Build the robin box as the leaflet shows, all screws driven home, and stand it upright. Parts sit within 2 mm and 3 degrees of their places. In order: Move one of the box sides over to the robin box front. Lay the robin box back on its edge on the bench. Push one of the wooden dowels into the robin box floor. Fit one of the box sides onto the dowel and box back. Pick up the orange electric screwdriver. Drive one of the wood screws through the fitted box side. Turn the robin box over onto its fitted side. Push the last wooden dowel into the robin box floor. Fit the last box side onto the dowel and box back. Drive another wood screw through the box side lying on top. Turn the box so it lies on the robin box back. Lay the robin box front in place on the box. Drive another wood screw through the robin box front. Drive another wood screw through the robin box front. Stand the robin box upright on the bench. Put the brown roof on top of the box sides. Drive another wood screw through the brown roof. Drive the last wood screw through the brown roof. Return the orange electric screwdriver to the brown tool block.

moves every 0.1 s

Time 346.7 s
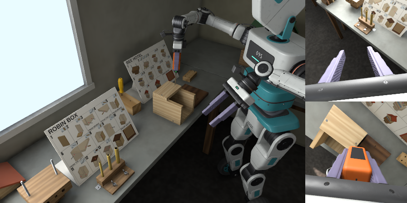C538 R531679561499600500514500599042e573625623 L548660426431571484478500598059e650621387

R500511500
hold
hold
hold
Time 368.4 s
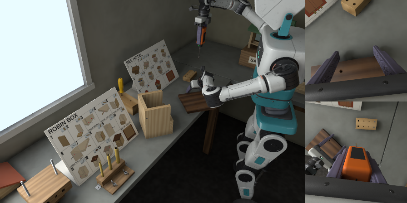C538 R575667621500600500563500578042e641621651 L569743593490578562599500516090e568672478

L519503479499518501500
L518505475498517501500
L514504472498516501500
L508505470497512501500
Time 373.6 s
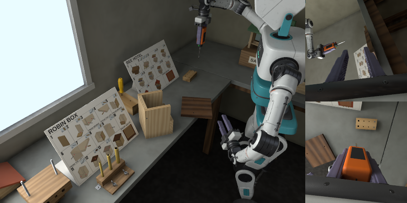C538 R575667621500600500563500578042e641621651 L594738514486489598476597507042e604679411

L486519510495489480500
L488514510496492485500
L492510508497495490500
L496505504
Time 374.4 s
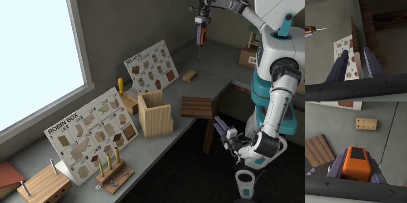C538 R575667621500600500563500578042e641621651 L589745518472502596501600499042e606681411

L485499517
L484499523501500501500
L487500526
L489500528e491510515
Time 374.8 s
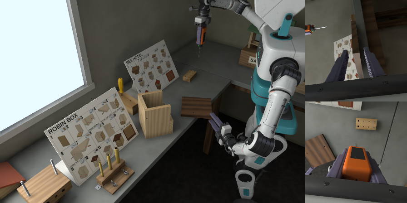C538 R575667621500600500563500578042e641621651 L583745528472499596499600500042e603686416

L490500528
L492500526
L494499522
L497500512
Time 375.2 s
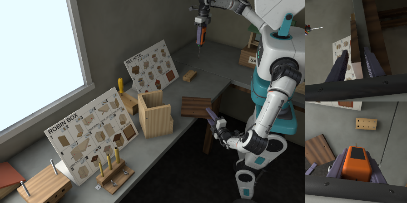C538 R575667621500600500563500578042e641621651 L579744540472499596499600500042e600690423

hold
L500500500
L500500500500500500460
L500500500500500500460
L500500500500500500460
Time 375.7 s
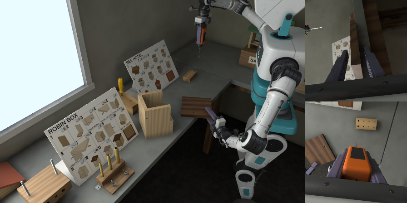C538 R575667621500600500563500578042e641621651 L579745540472500596500600500038e600691423

hold
L500499500500500500473
hold
hold
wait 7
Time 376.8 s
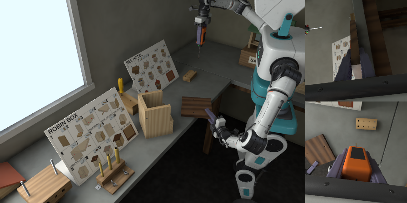C538 R575667621500600500563500578042e641621651 L579745540472500596500600500018e600691423

L499489498
L496477495
L487463493502498502500
L479455492504497504500
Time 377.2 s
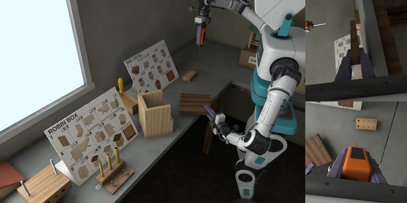C538 R575667621500600500563500578042e641621651 L575733538470500595500600499018e600685418

L475449489504496504500
L475446486503495503500
L475445483503495503500
L475446481504494503500e502468482
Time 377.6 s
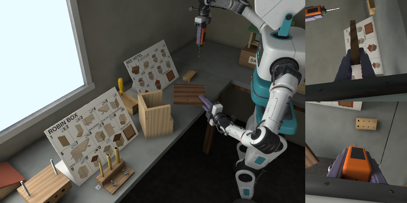C538 R575667621500600500563500578042e641621651 L563710531463497593497600502018e601672409

L473448479503493502500
L471451476502492501500
L466457473502491501500
L460464471501490501500
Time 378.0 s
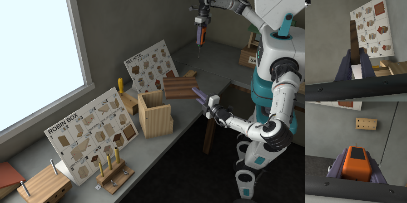C538 R575667621500600500563500578042e641621651 L549690520451497587497600502018e604657401

L453475471501490500500
L448487471500490500500
L447498474500490500500
L453505479500491499500
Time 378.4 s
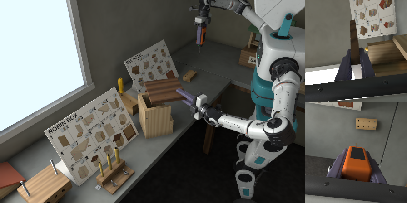C538 R575667621500600500563500578042e641621651 L526686509438499579500600501018e605652400

L469512487500494500500
L486514494500497501500
L496510499
L500503501500500501500
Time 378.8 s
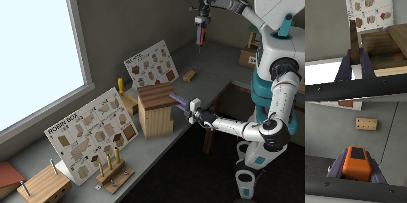C538 R575667621500600500563500578042e641621651 L520691507435500576501600500018e602655401

hold
hold
L500503499501500502500
L500507498501500503500
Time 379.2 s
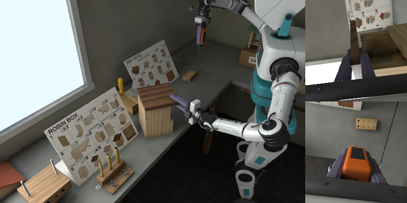C538 R575667621500600500563500578042e641621651 L520693506435500576500600500018e602656402

L501506498
hold
hold
hold
L500500501
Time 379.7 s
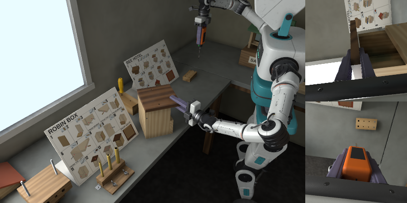C538 R575667621500600500563500578042e641621651 L520694506435499576499600500018e602657402

L501502501500499501500
hold
hold
L500499500
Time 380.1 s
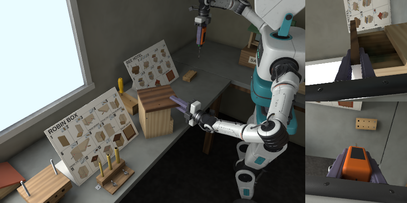C538 R575667621500600500563500578042e641621651 L520695506434500576499600500018e602657402

hold
L500500500500500501522
hold
hold
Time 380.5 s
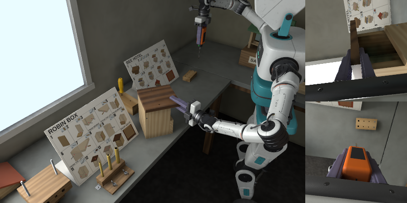C538 R575667621500600500563500578042e641621651 L520694506435499576499600500024e602657402

hold
hold
hold
L502501498
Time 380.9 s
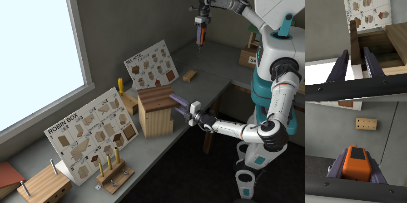C538 R575667621500600500563500578042e641621651 L520695506435499576499600500040e602658402

L509501491
L516500482
L523500474
L527500470
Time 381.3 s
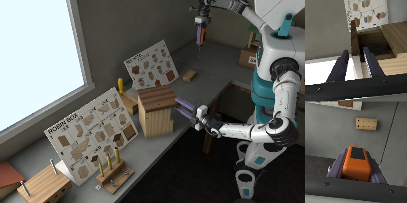C538 R575667621500600500563500578042e641621651 L528695497434499576499600500040e607651399

L525500473
L520500479
L511500488
hold
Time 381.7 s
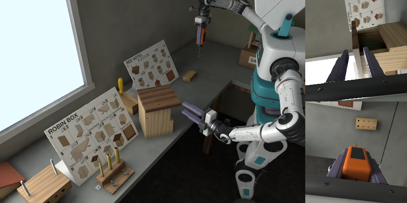C538 R575667621500600500563500578042e641621651 L535695489435499576499600500040e612643396

hold
hold
R501507506 L509502500500502499500
R502517514 L520505503500503498500
R503527522 L525510518500506497500
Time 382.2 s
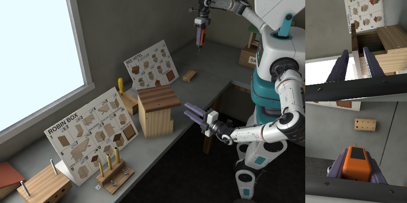C538 R576671624500600500563500578042e643623652 L539696490436500577500600500040e613642395

R504533528 L526514534500508496500
R504537531 L526515541500509496500
R504538531 L525514541500509496500
R504537530 L522512534500508496500
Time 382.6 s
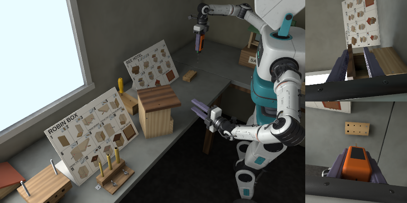C538 R578688637500600499563500578042e650630657 L550702506447504585506600500040e609650397

R503534528 L517510526500506497500
R502526522501499500500 L509506514500503498500
R502517515
R501507507
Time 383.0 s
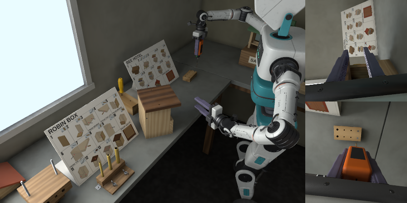C538 R579700647501600500562500578042e653635658 L555705513452505587509600499040e608655399

hold
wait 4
R500498499
hold
hold
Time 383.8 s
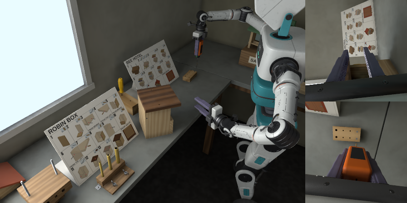C538 R579700647500600500562500578042e653635658 L555705513452505587509600499040e608654399

hold
R496507504
R493515507499500500500
R494516506
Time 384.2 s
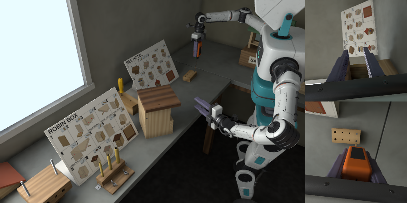C538 R577705649501600499562500578042e652637658 L555705513452505587509600499040e608654399

R497511503
R499505500
hold
R500499500
hold
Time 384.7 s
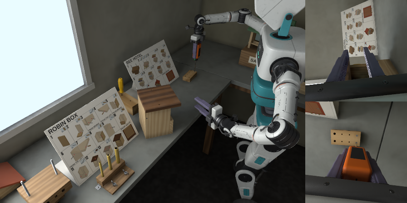C538 R577707650500600499562500578042e651638658 L555705513452505587509600499040e608654399

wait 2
R501500500
R501501500
R501502500
R500504500e501499500
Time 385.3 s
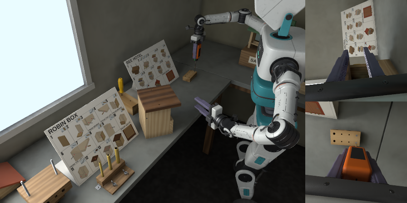C538 R577708650500600499562500578042e651638658 L555705513452505587509600499040e608654399

R500504500e500499500
R501505500e500501500
Re500501500
R501505501
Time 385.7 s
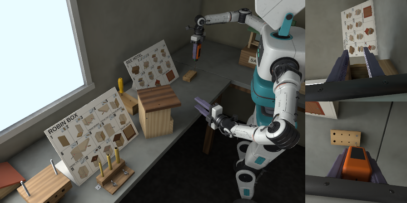C538 R577709650500600499562501578042e651638658 L555705513452505587509600499040e608654399

hold
hold
hold
hold
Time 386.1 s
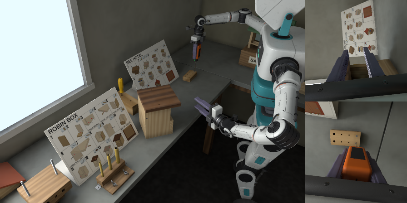C538 R577709650500600499562501578042e651638658 L555705513452505587509600499040e608654399

R500501500
R500499500
R500494500
R500488500
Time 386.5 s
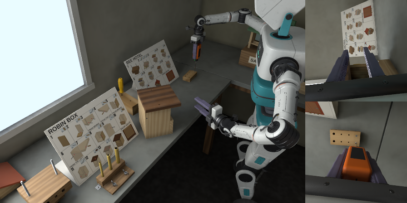C538 R577708650501600499562500578042e651638658 L555705513452505587509600499040e608654399

R500481500
R500477500
R501477499
R502479498
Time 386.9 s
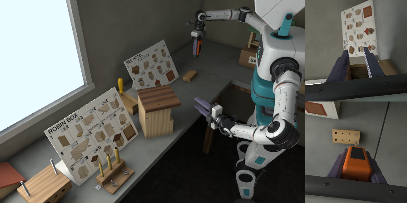C538 R577700650500600499562500578042e652635658 L555705513452505587509600499040e608654399

R505484496
R507489494
R505494496
hold
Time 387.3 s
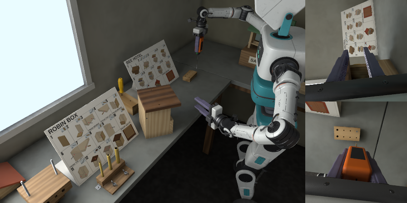C538 R579695648500600499562500578042e653634658 L555705513452505587509600499040e608654399

R500499500
hold
hold
L501500502500501500500
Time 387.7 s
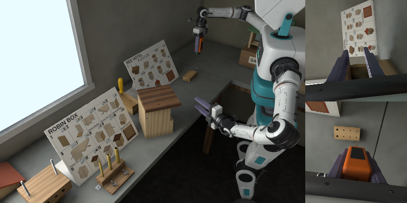C538 R579695648500600499562500578042e653634658 L555705513452505587509600499040e608654399

L504501507500502500500
L507503514500503499500
L510504522500505499500
L513503527500506499500
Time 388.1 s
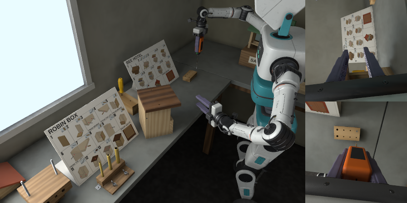C538 R579695648500600499562500578042e653634658 L559706521457506590510599499040e606658400

L516503531500507498500e497523508
L518502535501507498500e501530509
L518501536501507498500e504534512
L517499536501506498500e507536514
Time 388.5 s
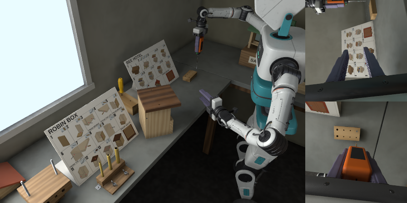C538 R579695648500600499562500578042e653634658 L567707536467506594513599499040e606671405

L514499533501504498500e512538516
L510498529501502498500e518540518
L504499523500500497500e525539519
L498501516499497497500e532538520
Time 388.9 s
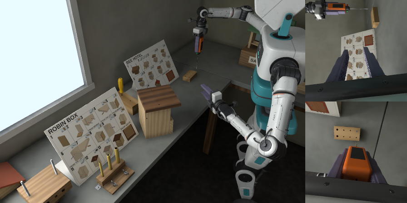C538 R579695648500600499562500578042e653634658 L570706548469506595517599499040e614689413

L492505506498494496500e538535521
L488511497496492494500
L485518487495490492500e549526523
L483526477494488491500e551519523
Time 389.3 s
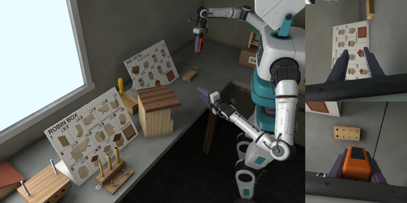C538 R579695648500600499562500578042e653634658 L564713545458516589527596496040e633702422

L485533468492487489500e552514523
L489539460491487488500e552510524
L495542455490487487500e551505524
L502543453490487487500e547500523
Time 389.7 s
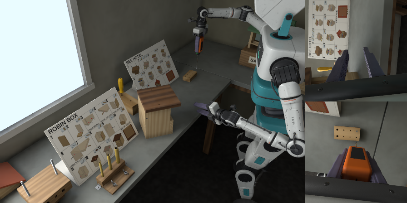C538 R579695648500600499562500578042e653634658 L560730527447537576546588489040e655706431

L507541453491488487500e542496522
L512538455491490487500e536495520
L515533460492491488500e530494517
L514527467494492490500e524494515
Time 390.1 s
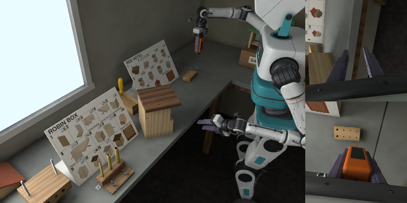C538 R579695648500600499562500578042e653634658 L566746508445556562564576487040e671704438

L512520475495495493500e517495512
L509513484497497495500e511497507
L504506493
L501501498499499500500
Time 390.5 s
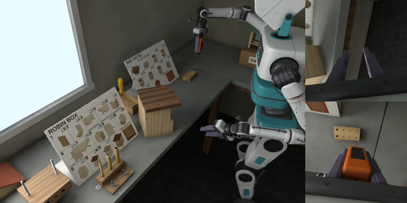C538 R579695648500600499562500578042e653634658 L569751502447562558569572487040e677702441

hold
L500499500500500500500
hold
R500492499 L499500500
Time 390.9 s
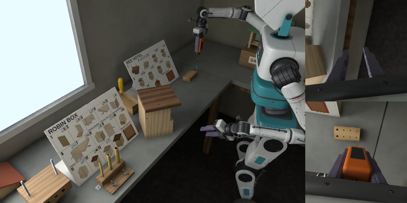C538 R579694648501600499562500578042e653634658 L569751502446562557569572487040e677702442

R500480499
R499468492e496486497
R498461478e492483495
R498460466e488483493
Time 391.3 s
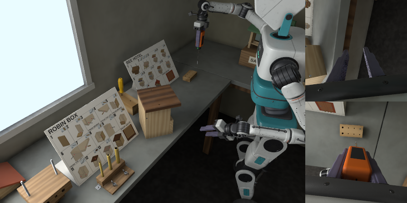C538 R579680642500600499562501578042e651629657 L569751502446562557569572487040e677702442

R497462459e483481490
R497464456
R497464455
R496464455500501500500e482473483
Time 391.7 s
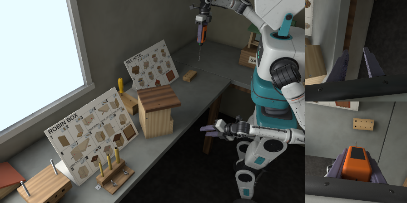C538 R577664622500600500562500578042e643621652 L569751502446562557569572487040e677702442

R496464455e485463478
R497465456e487464476
R497466457e488466474
R497470463e489472476
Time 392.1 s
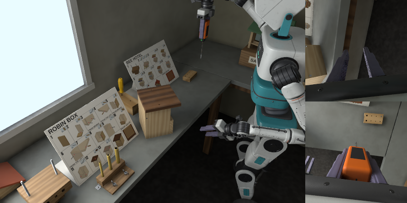C538 R575649603500600500563500578042e637605642 L569751502446562557568572487040e677702442

R498478473e491483482
R499487484e494492489
R499494494e498497496
R500498499
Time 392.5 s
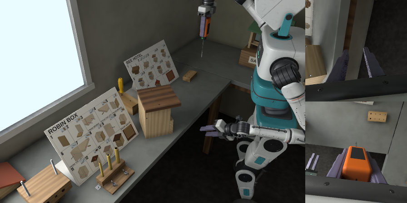C538 R574644597500600500563500578042e634600636 L569751502446562557569572487040e677702442

hold
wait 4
R500500501
hold
hold
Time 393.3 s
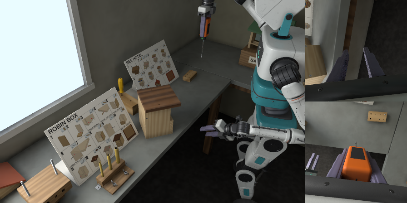C538 R574645597500600500563500578042e634600636 L569751502446562557569572487040e677702442

hold
B500500502
B500500507
B500500515
B500500524
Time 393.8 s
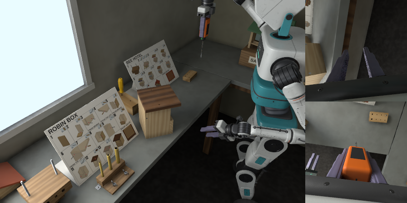C538 R573645595500600500561500579042e631600636 L569751499445562556569572488040e679702442

R500499499 B500500532
B500500539
R500499499 L500500499 B500500545
B500500551
